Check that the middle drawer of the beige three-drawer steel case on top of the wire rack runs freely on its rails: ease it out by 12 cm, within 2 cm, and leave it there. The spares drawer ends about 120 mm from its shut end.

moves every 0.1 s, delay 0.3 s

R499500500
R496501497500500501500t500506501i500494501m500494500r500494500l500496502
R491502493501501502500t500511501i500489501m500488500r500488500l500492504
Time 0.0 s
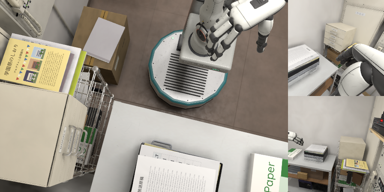C577 R575705336494590456403484481136t521485675i530648677m506649678r482650673l460647646e574737425

R484503487501503504500t500511501i500488501m500488500r500488500
R476505481501504507500t500512500i500489500m500488500r500488500
R468507475502505509500t500512500i500489500m500488500r500488500l501497502
R461509469502506511500t500512500i500489500m500488500r500488500l501496502
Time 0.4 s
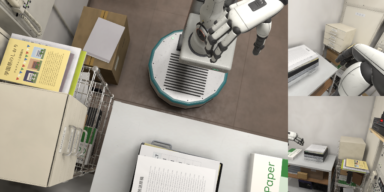C577 R573706334492590457403483482126t521493677i530639678m506640678r482641673l460641649e575737426

R459510466501506513500t500513500i500489500m500488500r500488500
R458510467501506513500t500512500i500489500m500488500r500488500l500494503
R458510467501506513500t500511500i500489500m500488500r500488500l500493503
R457510467501507514500t500510500i500489500m500488500r500488500l500491503
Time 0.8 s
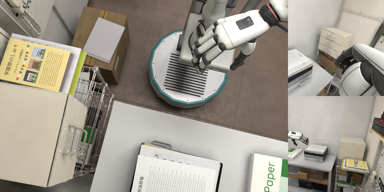C577 R558709322478590462405471487097t521507677i530625678m506626678r482626673l461637651e580737425

R457510467501507514500t500509500i500488500m500488500r500488500l500489502
R458510467501506513500t500509500i500488500m500488500r500488500l500488501
R458511467502506513500t500509500i500487500m500488500r500488500l500489500
R457512467502506514500t500509500i500487500m500488500r500488500l500490499
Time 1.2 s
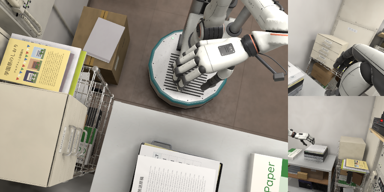C577 R537714306456584469412453495065t521523677i530609678m506608678r482609673l461625655e584736417

R456512467502506514500t500509500i500488500m500489500r500490500l500490500
R457511469501506514500t500510500i500493500m500495500r500495500l500489500
R457512469501506513500t500510500m500497500r500497500l500488500
R456512469502506514500t500506498i500495498m500497499l500487500
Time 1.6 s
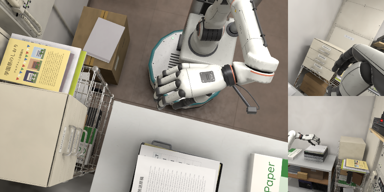C577 R520718294442578475420440499042t521532677i530595678m506595678r482595673l461612655e585736408

R455512469502506514500t500501500i500500499m500499500l500499500
R456512469502506513500t500501500i500499500l500498500
R455513470502506513500t501508498i500497499m500498499l500497500
R455514471502506514500t500501500i500501500m499500500l500496500
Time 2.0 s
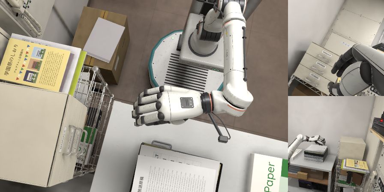C577 R498723278425565485434425504025t522542676i530587677m506589678r482591673l461596655e582738389

R457513474502505513500t500502500i500499500m500499500l500497500
R460513478502504512500t500505499i500498500m500498500
R465511484502504511500t500499500i500501500m501500500l500499500
R471509489501503509500t499497501i500503501m500501500
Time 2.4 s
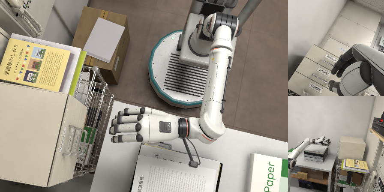C577 R478729266414552494448415506023t522545676i530588677m505589678r482591673l461595655e575746371

R479506493501502507500i500504501
R486504497500501505500
R492503500500501503500
hold
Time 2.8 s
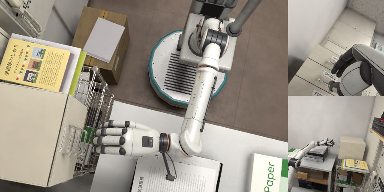C577 R465732260409541500459409506025t521543676i530589678m506589678r482591673l461594655e568753360

hold
hold
hold
hold
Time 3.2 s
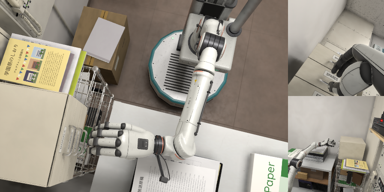C577 R463733260408538501462408506026t521543677i530590678m506589678r482591673l461594655e567754359

R501498502
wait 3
R497501502
R492503504
R487506505
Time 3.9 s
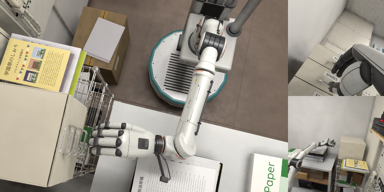C577 R463733260408538501462408506026t521543677i530590678m506589678r482591673l461594655e567754359

R483507505
R481507505500499500500
R482507505
R484506505
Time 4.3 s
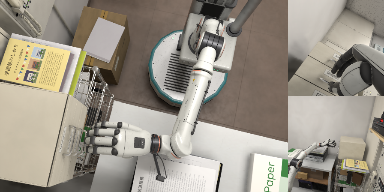C577 R458735261408539501462408506026t521543677i530590678m506589678r482591673l461594655e566755359

R486505503t500503500i500497500m500498500r500497500l500497500
R489504502t500506500i500495500m500495500r500495500l500494500
R491503503i500495500r500495500
R493502503t500505500i500495500m500495500r500495500l500494500
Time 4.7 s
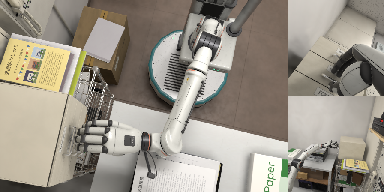C577 R450739262408539500461408506025t521543677i530589678m506589678r482590673l461593655e563755360

R496501502500499500500t500504500i500495500m500495500r500495500l500494500
Rt500504500i500495500m500496501r500495500l500494500
Rt500504500i500494500m500496501r500495500l500494500
Rt500505500i500494500m500495500r500495500l500494500
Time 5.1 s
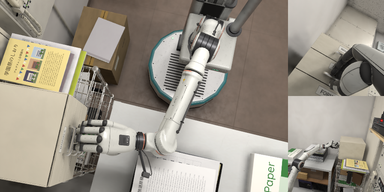C577 R447740262408539500461408506011t521550677i530583678m506582677r482583673l461585655e562756360

Rt500505500i500496500m500495500r500495500
Rt500505498i500496498m500498499r500493500l501496500
Rt501515494i499491496m500497498r500497499
Rt503526489i499485494m501494496r501495498
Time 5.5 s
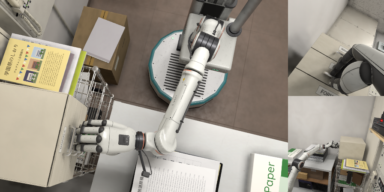C577 R447740262408539500461408505003t521554677i530578679m506577678r482578673l460578655e562756360

Rt503529488i499484494r501494497
R501498501m501494497r501495498l500499500
R501498501
Rm500495498
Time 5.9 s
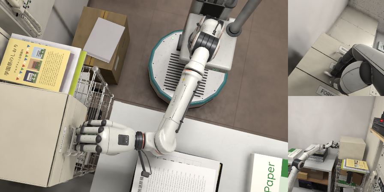C577 R447740262408539500461408505000t522556676i530576678m506575677r482576673l461575655e561756360

R502497501t503527489
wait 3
R503497501
R505497500
R508497500
R511497499
R514497499m500496498r501495498
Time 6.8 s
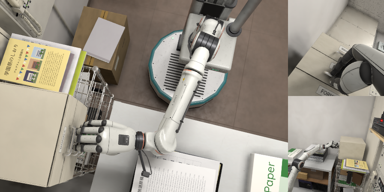C577 R447740262408539500461408505000t522556676i530576678m506575677r482575673l461575655e562755360

R516497498
R518497498
R520497498
R521497498
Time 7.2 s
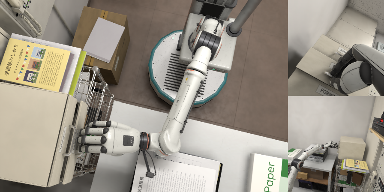C577 R452740261408539500461408505000t522556676i530576678m506575677r483575673l461575655e564754360

R521497498
R521497498
R520497498
R520497498
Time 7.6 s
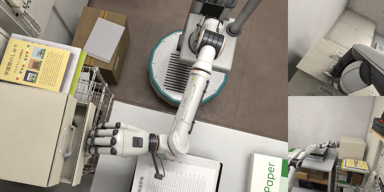C577 R461740260408539499461408505000t522556676i530576678m506575677r483575673l461575655e567753361

R520497498
R519497498
R517497498m500497499r500495497
R514497499
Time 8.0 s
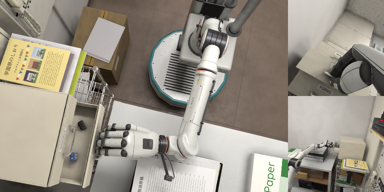C577 R469740259408539499461408505000t522556676i530576678m506575677r483575673l461575655e570752362

R511497499
R508497500
R506497500
hold
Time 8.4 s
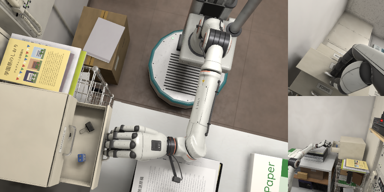C577 R475740258408539499461408505000t521556676i530575678m506575677r482575672l461575655e572751362

hold
hold
Rt502514495i499493497m500499499r501497499
R501497501t500501500i500499500m500499500r500500501
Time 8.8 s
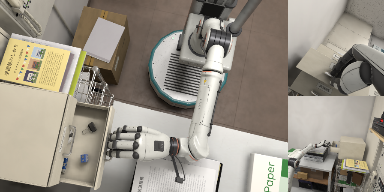C577 R476740258408539500461408505000t521556676i530575678m506575677r482575672l461575655e573751362

Rt500499500i500501500m500501500r500501500l500501500
Rt500499500i500502500m500502500r500502500l500502500
R501499501t500500499i500503500m500503500r500503499l500503500
R502499501t501503499i501500500m500501500r500500499l500501500
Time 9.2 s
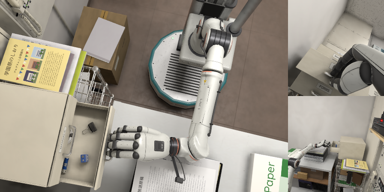C577 R476740258408539499461408505002t521552677i530576678m506575677r482575673l461575655e573751362

R504498501t501498499i500506500m500506500r500506500l500506500
R506497501t501499499i500504500m500504500r500506500l500506500
R512494501t500492500i499510500m500510501r500511500l500514500
R518492500t500486500i500513500m500513501r500511500l501510500
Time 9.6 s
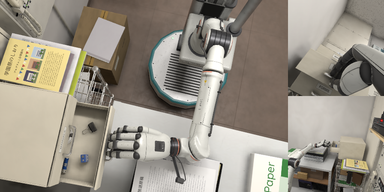C577 R477740257408539500461408505005t521551676i531578678m506577677r482577672l461577655e573751362

R525489499t500483501i500517501m500515501r500512500l500514500
R529488499t500483500i500518500m500515500r501513500l499519500
R529487499t500483500i500517500m500516500r501514500l500521500
R525488499t500483500i500517500m500517500r500515501l500520500
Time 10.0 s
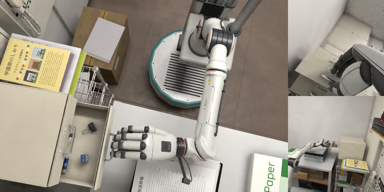C577 R483737257408539499461408506029t521541676i530590678m505590677r482590672l462591655e575751362

R518491500t500484500i500516500m500518500r500516501l501514500
R512494500t500490500r499516500
R505497501l500506499
Rt500499500
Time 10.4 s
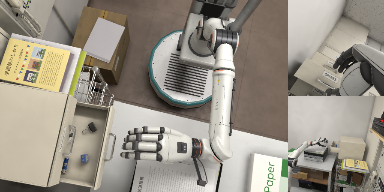C577 R496732256408539499461408505076t521517676i530615678m505614678r483610673l461618656e579750362

hold
hold
hold
hold
